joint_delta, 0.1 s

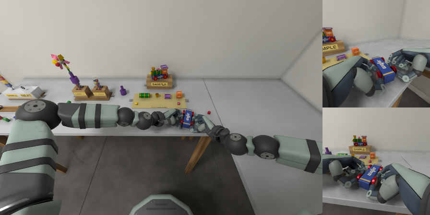R joints 129 69 32 141 4 36 -21, 453 -140 15, 28 72 -63, 96 -27 11, 12, tips 14 23 90, 14 58 91, 5 38 54, -8 35 48. L joints 103 29 66 114 9 19 -17, 468 -102 15, -16 -76 -63, -95 28 -10, 13, tips 13 -21 90, 14 -55 92, 6 -37 54, -9 -36 48. Torso joints 540. Base. Head 0 47. Camera 133 -1 473, 68 0 -73, 0 -100 0

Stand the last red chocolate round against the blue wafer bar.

R489501498498487501486488t500504499i500497499m500500500r500500500 L500500500500500500499487t499498498i501506498m500500500r500500500
